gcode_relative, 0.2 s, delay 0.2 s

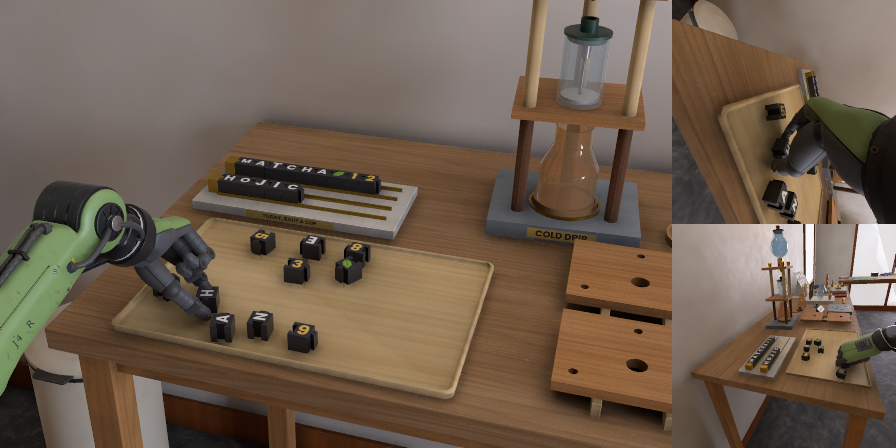R 417 -215 19, 31 -47 -82, 83 55 0, 22, tips 15 21 124, 15 72 125, 7 44 71, -10 40 64. Base. Camera -245 -778 596, 76 44 -49, 50 -87 0

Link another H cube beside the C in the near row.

G91 G1 X1.2 Y-0.3 Z1.0 A11.1 B4.3 C-16.1 S26.2
M100 (middle) 0.0 0.0 1.0
